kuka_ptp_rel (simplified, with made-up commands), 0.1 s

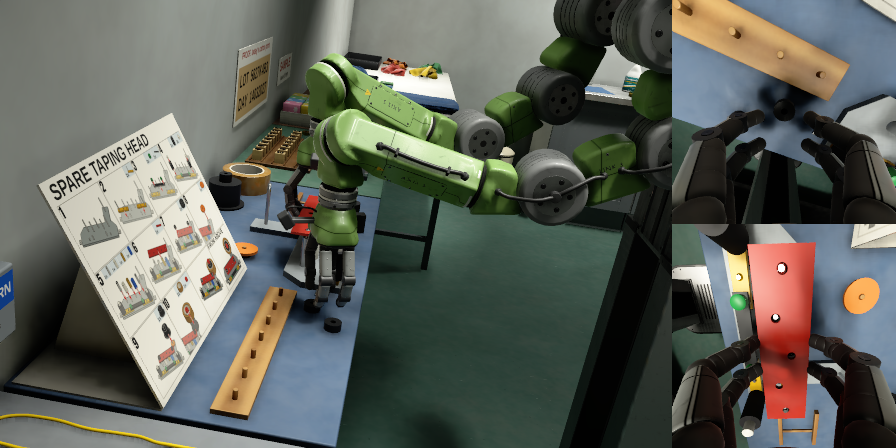R joints -21 18 27 68 120 148 140, 542 -24 86, 0 0 -100, 100 0 0, 50, tips 18 -32 146, 18 34 146, -18 34 146, -18 -32 146. L joints 1 -18 68 52 135 127 -113, 487 201 38, 0 0 -100, 38 -93 0, 43, tips 18 29 147, 18 -30 147, -18 -29 147, -18 29 147. Torso joints 781. Base. Camera 415 1180 525, 7 -93 -35, -98 -12 13

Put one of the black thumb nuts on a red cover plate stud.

R: PTP_REL {A1 -0.04, A2 0.14, A3 -0.33, A4 0.05, A5 0.26, A6 -0.32, A7 0.30}
R: GRIP(35.2)
L: PTP_REL {A1 -0.03, A2 0.15, A3 -0.45, A4 0.03, A5 0.27, A6 -0.44, A7 0.30}
L: GRIP(40.9)
L: SET_thumb({thumb_x 0.0, thumb_y -2.5, thumb_z 0.0})
L: SET_index({index_x 0.0, index_y 2.4, index_z 0.0})
L: SET_middle({middle_x 0.0, middle_y 2.0, middle_z 0.1})
L: SET_ring({ring_x 0.0, ring_y -3.1, ring_z 0.0})
